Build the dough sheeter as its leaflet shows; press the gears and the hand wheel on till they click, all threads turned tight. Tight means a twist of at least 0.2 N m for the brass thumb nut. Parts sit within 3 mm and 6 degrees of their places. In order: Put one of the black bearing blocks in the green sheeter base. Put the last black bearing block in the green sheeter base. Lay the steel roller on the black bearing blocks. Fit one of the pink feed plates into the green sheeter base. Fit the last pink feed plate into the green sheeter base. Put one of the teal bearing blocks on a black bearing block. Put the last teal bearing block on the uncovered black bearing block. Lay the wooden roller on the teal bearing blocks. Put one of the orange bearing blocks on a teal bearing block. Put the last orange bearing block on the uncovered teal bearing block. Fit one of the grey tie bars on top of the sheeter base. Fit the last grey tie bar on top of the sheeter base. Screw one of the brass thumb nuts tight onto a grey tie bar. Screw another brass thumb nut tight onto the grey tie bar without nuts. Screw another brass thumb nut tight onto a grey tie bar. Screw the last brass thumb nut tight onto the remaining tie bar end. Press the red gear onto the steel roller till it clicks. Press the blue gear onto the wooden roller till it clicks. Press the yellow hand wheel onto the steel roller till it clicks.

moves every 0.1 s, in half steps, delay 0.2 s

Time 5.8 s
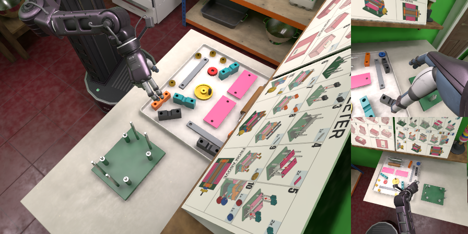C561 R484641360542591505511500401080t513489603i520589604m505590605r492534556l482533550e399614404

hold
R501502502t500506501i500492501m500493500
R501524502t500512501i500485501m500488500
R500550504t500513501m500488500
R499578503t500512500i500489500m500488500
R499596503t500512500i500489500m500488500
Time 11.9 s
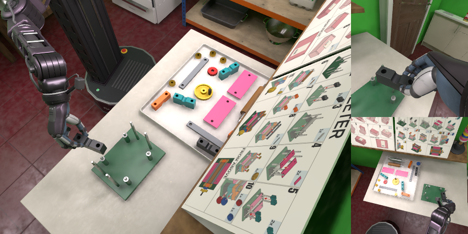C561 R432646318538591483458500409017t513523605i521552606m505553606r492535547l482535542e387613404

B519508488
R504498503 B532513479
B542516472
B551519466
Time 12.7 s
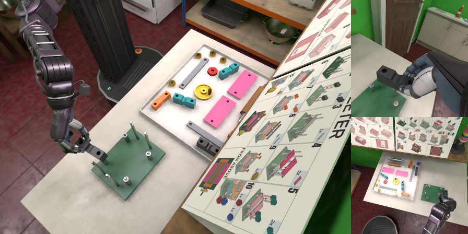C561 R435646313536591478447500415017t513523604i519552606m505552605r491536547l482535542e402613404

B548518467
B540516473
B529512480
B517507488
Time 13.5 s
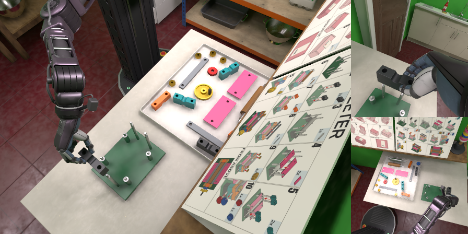C561 R437646307533591474436500423017t513523604i519552606m505552605r491536547l482535542e415613402

hold
hold
hold
hold
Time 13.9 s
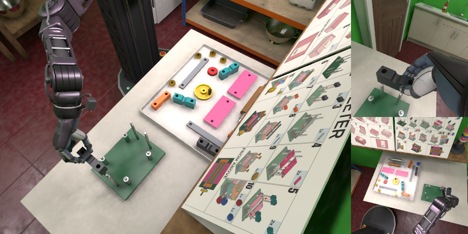C561 R437646307533591474436500423017t513522605i519552606m505552605r491536547l482535542e415613402

R504512500
R509526496
R509522496i499490497
hold
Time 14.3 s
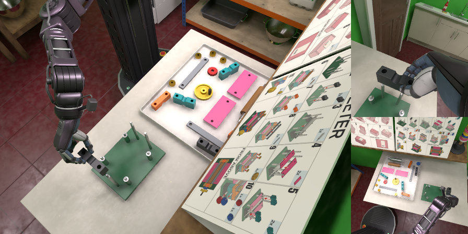C561 R437648306533591474436500423017t513522605i519552606m505552605r491536547l482535542e416614401

R500498504498500501500
hold
hold
hold
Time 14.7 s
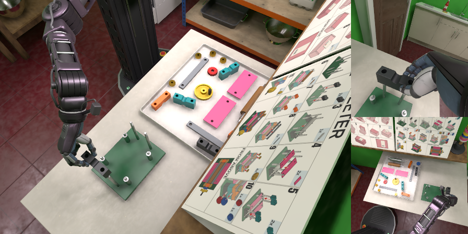C561 R438650306532591473436500423017t513522605i520552606m505552605r491536547l482535542e417615401

R498506501495500494500
R497516499490502489500
R496520502
R499520503
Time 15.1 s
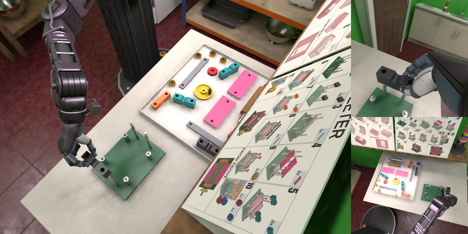C561 R437652305536588469436500423017t513522605i520552606m505552605r491536547l482535542e415615402

R502530504
R502546504
R502560504
R499566503
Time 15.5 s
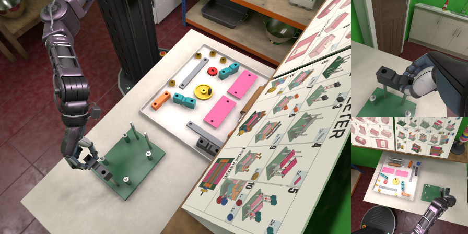C561 R437659306536588469436500423017t513522605i520552606m505552605r491536547l482535542e414617402

R501570502
R501570502
R502570504
R500566504
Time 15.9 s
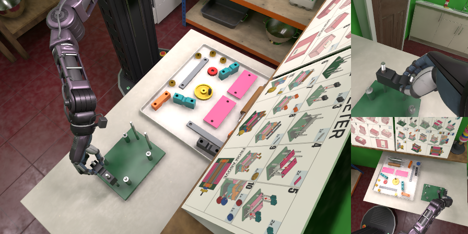C561 R437674305536588469436500423017t513522605i520552606m505552605r491536547l482535542e417622402

R500554504
R502538504
R502518504
hold
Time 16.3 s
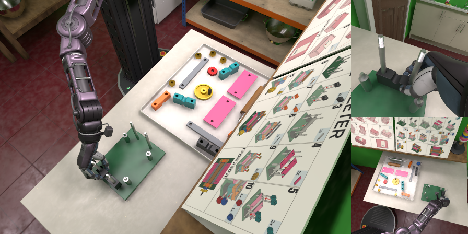C561 R438684305536588469436500423017t513522605i520552606m505552605r491536547l482535542e422628402

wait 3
Rt501509498i499495499m500497499
Rt501500500i500499500m500499500
Rt500498500i500502500m500502500
Rt500496500i500504500m500504500
Rt500492500i500512499m500510500r500500501l500500501
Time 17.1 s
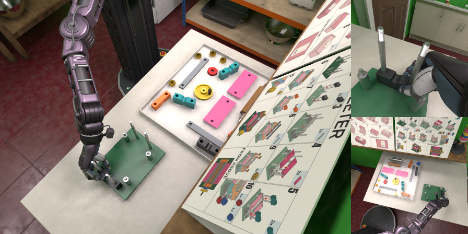C561 R437684306536588469436500423021t513520605i520553606m505553606r491536547l482535542e422628402

Ri500510499r500499504l501498504
Rt500498499i500506499r500499503l500499503
Rt500502500m500501500r500499505l501498505
Rt500503500i500499500r500500503
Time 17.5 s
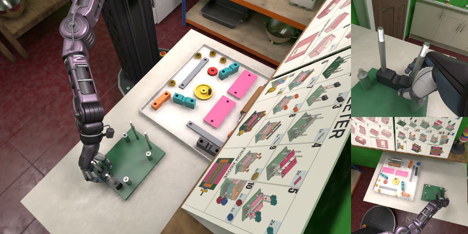C561 R437684306536588469436500423036t513514605i520563605m505563606r491535550l482534545e422628402

R499496503l501499503
R499484503r500500502
R500464504l500500501
R502444504l500500501
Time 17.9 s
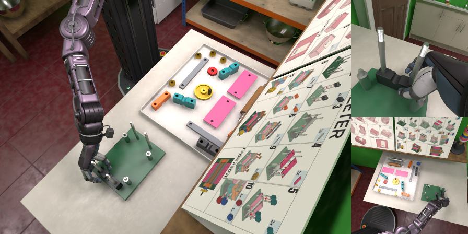C561 R437683305536588469436500423033t513516605i520562605m505562606r491535554l482533549e422628402

R502432504
R502426504r500499501
R502424504
R512426506
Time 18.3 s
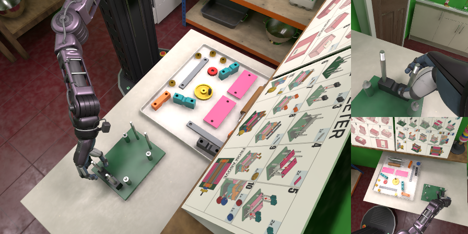C561 R437671306536588469436500424033t513516605i520562605m505562606r491534555l482532550e417622402

R528426511500498500500
R553440519504498503500
R582458527504498505500e522488490
R602480533505496506500
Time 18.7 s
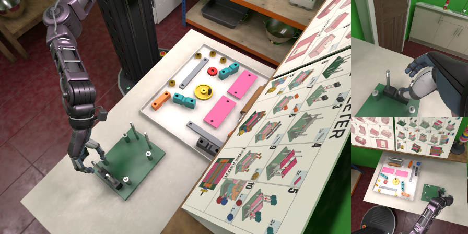C561 R442657307536588470436500423033t513516605i520562605m505562606r491534555l482532550e415618402

R610492535505496506500
R610504535505496506500
R609512536505496506500
R606518535505496506500
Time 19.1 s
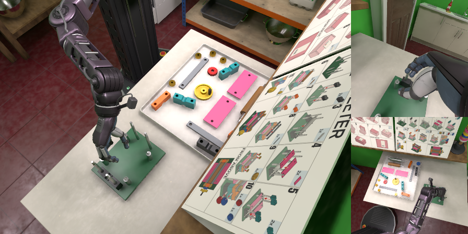C561 R463655314532591474438500422033t513516605i520562605m505562606r491534555l482532550e423618400

R605522534505498506500
R605526534505498506500
R603528534505496506500
R603528534505496506500e581510503
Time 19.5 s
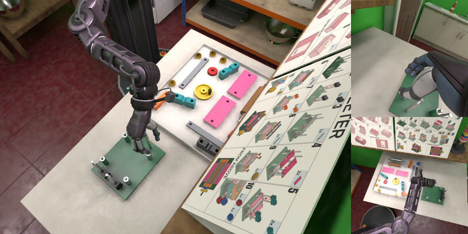C561 R484660320529593478439500421033t513516605i520562605m505562606r491534555l482532550e437622398

R604528536505496506500e589506506
R603528534503498505500
R602528535503498505500
R586532530503498505500
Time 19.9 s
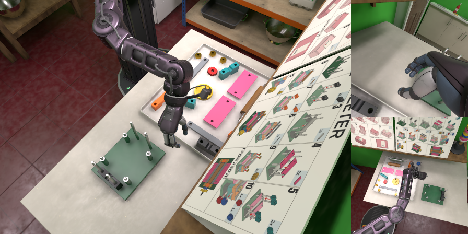C561 R505666327525595482441500419033t513516605i520562605m505562606r491534555l482532550e455624399

R554540520502498504500
R523538511
R504522505
R499504503500500500500
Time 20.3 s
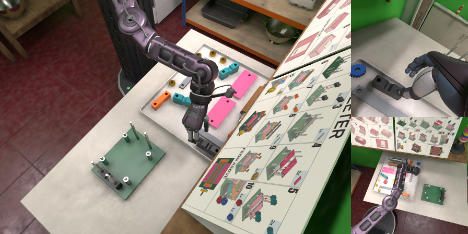C561 R517674331523596484442500418033t513516605i520562605m505562606r491534555l482532550e469627403

hold
hold
R499524503
R500550504
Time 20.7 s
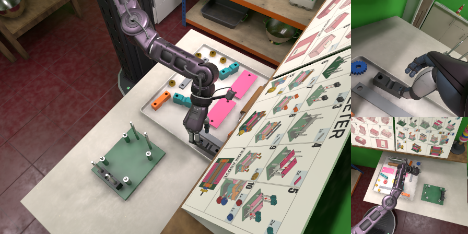C561 R517674331523596484442500418033t513516605i520562605m505562606r491534555l482532550e469627403

R500562504
R500554504
R497534504
hold
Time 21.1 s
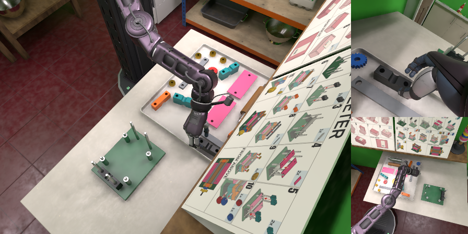C561 R517685331523596484442500419033t513517605i520562605m505562606r491534555l482532550e473631406

hold
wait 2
Rt500506500i500495500m500494500
hold
Rt500506500i500495500m500494500
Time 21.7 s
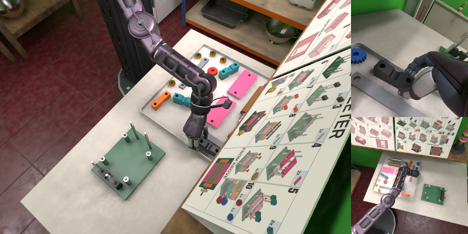C561 R517687331523596484442500418032t513517605i520562605m505562606r491534555l482532550e473632406

Rt500505500i500494500m500494500
Rt500505500i500495500m500494500
Rt500500499i500494500m500499499
Rt500506498i500498499m500497498
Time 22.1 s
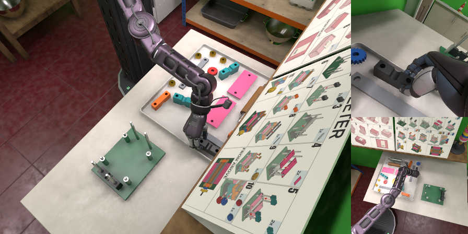C561 R517687331523596484442500418019t513522605i520555606m505554606r491534555l482532550e473632406

Rt501513496i499496498m500495497r500500498l500501499
Rt502519495i499494498m500492497l501500498
Rt502519495i499493498m500491497r500500497
R499494503i499492498l501500498
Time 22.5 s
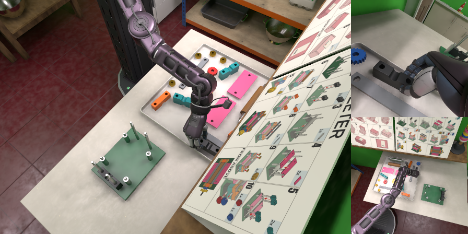C561 R517687331523596484442500418017t513524604i520554605m505554605r491534554l482533549e473632406

R499478503t501517495r500500498l501500498
R501460502r500500498
R499450503r500500498l500500498
R499448503
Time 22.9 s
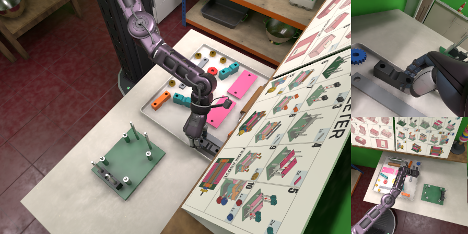C561 R517685331523596484442500419017t513524605i520554606m506554606r492534552l483533547e472631405

R499466503r500500498l500500498
hold
hold
Rr500501498l500501499
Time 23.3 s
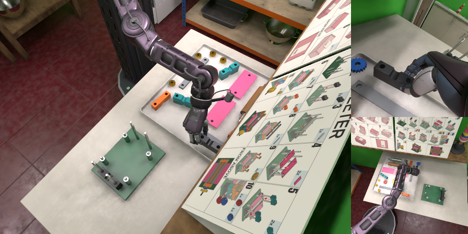C561 R517677331523596484442500418017t513524605i520554606m506554606r492533549l482533544e470628404

hold
R499492503e499490498
R499478503e499476498
R499460503e499460498
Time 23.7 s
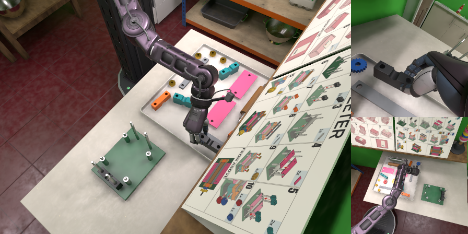C561 R517677331523596484442500418017t513524605i520554606m506554606r492534548l482534543e470628403

R500450504e499452498
R500446504e499452498
R499452503e500456500
R499462503e503462501
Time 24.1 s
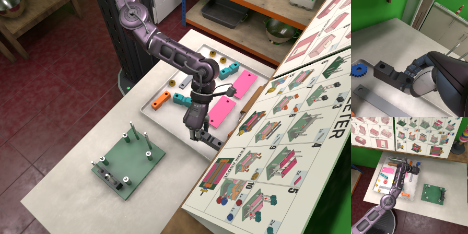C561 R517668331523596484442500418017t513524605i520554606m506554606r492534548l482534543e469619403

hold
hold
hold
hold
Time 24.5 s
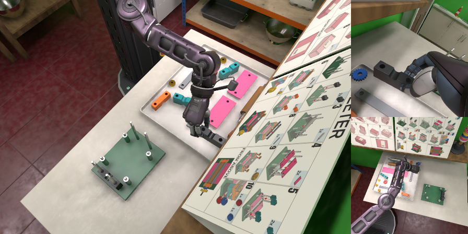C561 R517664331523596484442500418017t513524605i520554606m506554606r492534548l482534543e470615403

hold
R474488506500500500500
R447480510
R415470512500502500500e390488471
R401464515500504500500e381468475
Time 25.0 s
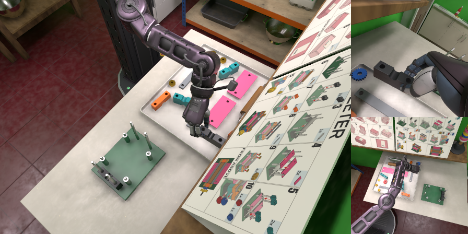C561 R514663332522596484442500419017t513524605i520554606m506554606r492534548l482534543e462615401

R390462516500504500500e376456482
R388464516502504499500e381454493
R386464517502504499500e385454502
R387462519502504499500e391462513
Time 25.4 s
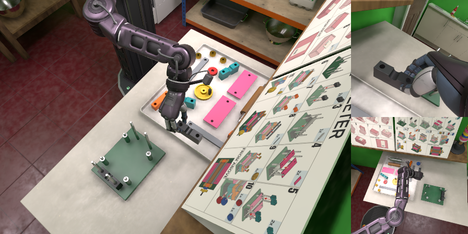C561 R492656334522596483440500420017t513524605i520554606m506554606r492534548l482534543e438608397

R386462517501504502500e396464519
R392464515501504502500
R416484514
R443500510500502500500
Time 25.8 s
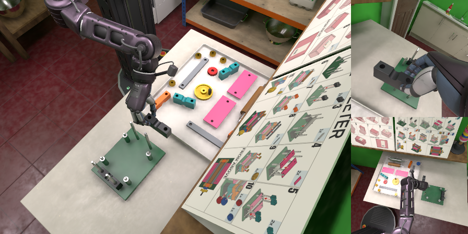C561 R472649337522596483438500421017t513524605i520554606m506554606r492534548l482534543e418600401

R471508505500502500500
hold
hold
hold
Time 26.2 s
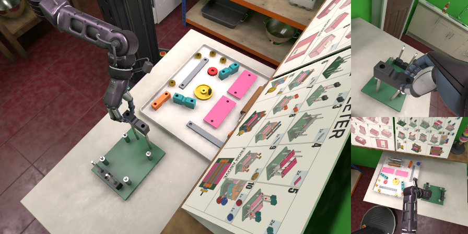C561 R461649338521596483437500422017t513524605i520554606m506554606r492534548l482534543e411600403

hold
R502506504495500498500
R504516505490500494500
R503520505
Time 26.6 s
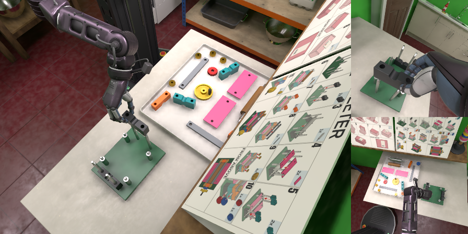C561 R462650338522596481437499422017t513524605i520554606m506554606r492534548l482534543e411600403

R501520502496500497500
R501532502
R501546502
R499560503
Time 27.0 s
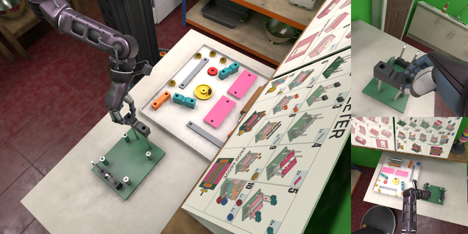C561 R462656338524595478437498422017t513524605i520554606m506554606r492534548l482534543e411601404

R501566502
R502570504
R501572502t502516495i499491497r500501499l500501499
R501570502
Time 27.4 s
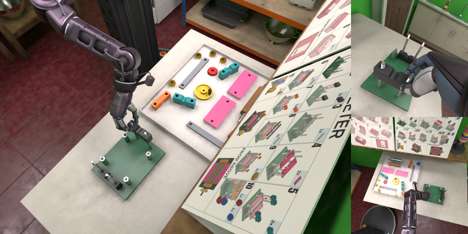C561 R462670338524595478437498422017t513525605i520554606m506554606r492534548l482534543e414604403

R501566502
R502554504
R501540502
R501520502
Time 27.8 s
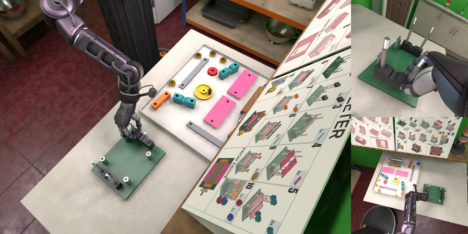C561 R462682338524595478437498422017t513524605i520554605m506554606r492535547l482535542e418609402

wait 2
Rt501513496i499494498m499493497r500501500
Rt500504499i500498499m500498499
Rt500499500i500501500m500501500r500499500
Rt500497500i500503500m500503500r500499500
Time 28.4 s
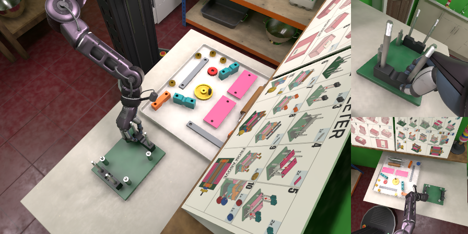C561 R462684338524595479437498422019t513523605i520555605m506555606r492536547l482535542e419611402

Rt500495500i500505500m500505500
Rt500488500i500512500m500513500r500500503l501498502
Rt500491500i500509500m500510500r500499503l500499504
Rt500495500r500499506l500499503
Ri500501500m500501500l500500505
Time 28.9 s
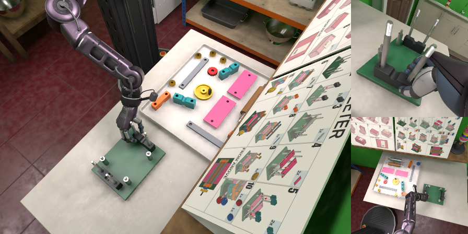C561 R462684338524595478437498422039t513514605i520565606m506565606r492534549l482533544e419611402

hold
Rr500500502
R501496502r500500503
R501492502r499500503l500500501
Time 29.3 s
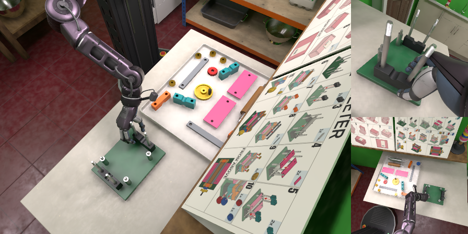C561 R462684338524595478437498422041t513513605i520566605m506566606r492533553l482533549e419611402

R501474502
R501454502
R501436502
R499428503
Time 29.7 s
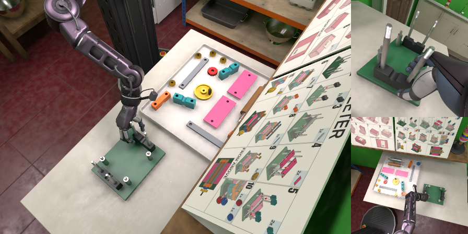C561 R462680338524595478437498422040t513513605i520566606m506566606r491533556l482533550e417609402

R499424503
R502426504500498500500
R505430506500488504500
R509438514500478509500
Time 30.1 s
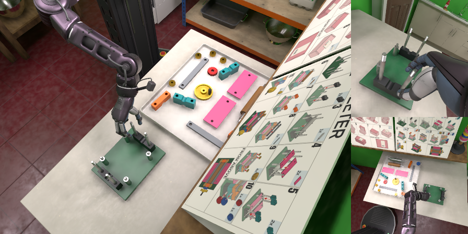C561 R462667338524595478437498422040t513513605i520566606m506566606r491533556l482533550e412604403

R511456517502470513500
R513472518500464513500
R513484518500462513500
R512490521498462514500
